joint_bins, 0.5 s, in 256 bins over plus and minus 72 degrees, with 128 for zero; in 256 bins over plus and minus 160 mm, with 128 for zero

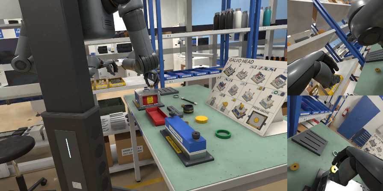R joints 2 16 -38 97 -22 -99 104, 461 -198 109, 0 0 -100, 39 -92 0, 23, tips 18 27 123, 25 66 124, 6 67 124, -14 43 57. L joints -10 37 -54 116 -62 -44 88, 436 56 207, 56 -12 -82, -81 14 -57, 12, tips 16 -32 123, 25 -61 124, 6 -61 125, -13 -40 67. Torso joints 860. Base. Camera -687 -522 377, 91 31 -28, 30 -95 -8

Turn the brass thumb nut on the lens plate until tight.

136 141 116 131 144 124 141 59 128 128 128 128 128 128 128 128 128 128 128 128 128 128 128 128 128 128 128 33 128 128 128 128 128 128 128 128 128 128 128 128 128 128 128 128
